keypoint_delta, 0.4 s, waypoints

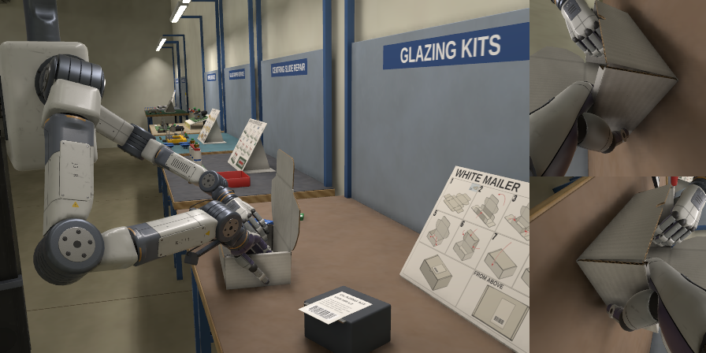R -15 459 1138, 60 80 4, -17 8 98, 5, tips 16 36 123, 21 56 124, 4 56 124, -13 55 121, -27 56 109. L -38 449 1372, 59 81 2, -20 12 97, 13, tips 15 -36 124, 21 -65 125, 4 -63 126, -12 -65 122, -28 -67 109. Base. Camera 480, -1 18 98, 100 3 0

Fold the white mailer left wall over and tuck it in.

R502506498499501505501500496t498516494i500494498m500498500r500500500l500500500 L500500501503499485498502511t505463480i499520492m501509495r500505498l500503499 B500500500
